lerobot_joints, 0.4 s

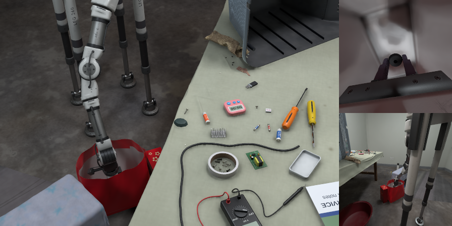R joints 57 46 -119 36 81 -44 -89, 608 -232 99, -6 4 -100, -99 11 7, 37. Torso joints 384. Camera 1914 -557 1736, -67 31 -67, 46 89 -4
{"j1.pos": 57.4, "j2.pos": 46.1, "j3.pos": -119.0, "j4.pos": 36.4, "j5.pos": 81.1, "j6.pos": -43.9, "j7.pos": -89.1, "grip.pos": 33, "t1.pos": 383.9}

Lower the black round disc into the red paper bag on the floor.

{"j1.pos": 58.5, "j2.pos": 46.5, "j3.pos": -119.4, "j4.pos": 38.2, "j5.pos": 80.0, "j6.pos": -44.3, "j7.pos": -87.9, "grip.pos": 30, "t1.pos": 341.5}
